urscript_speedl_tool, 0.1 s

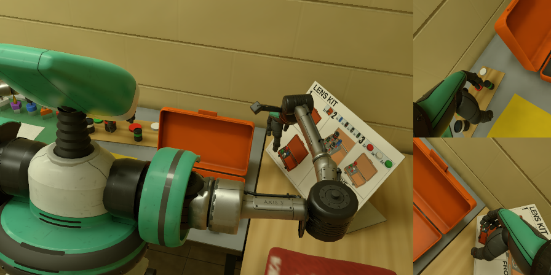R 241 763 1007, 0 100 0, -5 0 100, 60, tips 15 9 125, 21 84 125, 4 84 125, -12 85 122, -27 87 109. L -243 831 1149, -1 100 1, -62 0 -79, 62, tips 15 -9 124, 23 -85 125, 6 -85 125, -10 -40 66, -21 -39 60. Base. Camera 950, 3 60 80, 100 -5 0

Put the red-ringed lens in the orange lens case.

speedl(in_tool([0.000, 0.000, 0.000, 0.00, 0.00, 0.00]), a=5) # right
rq_move(95) # right
set_thumb([0.000, 0.000, 0.000]) # right
set_index([0.000, 0.000, 0.000]) # right
set_middle([0.000, 0.000, 0.000]) # right
set_ring([0.000, 0.000, 0.000]) # right
set_little([0.000, 0.000, 0.000]) # right
speedl(in_tool([-0.217, -0.102, 0.006, 0.00, 0.00, 0.00]), a=5) # left
rq_move(92) # left
set_thumb([0.000, 0.000, 0.000]) # left
set_index([0.000, 0.000, 0.000]) # left
set_middle([0.000, 0.000, 0.000]) # left
set_ring([0.000, 0.000, 0.000]) # left
set_little([0.000, 0.000, 0.000]) # left
set_base([0.000, 0.000, 0.00])
